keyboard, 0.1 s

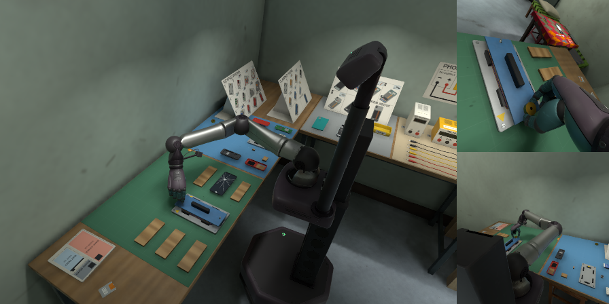R -155 963 889, 0 100 0, 18 0 -98, 13, tips 15 27 125, 15 66 126, 6 43 74, -10 40 66, -22 39 60. Base. Camera 1012, 3 62 79, 100 -5 0

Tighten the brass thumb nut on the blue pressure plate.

> e6 x13 thumb 0 1 0 index 0 -1 0
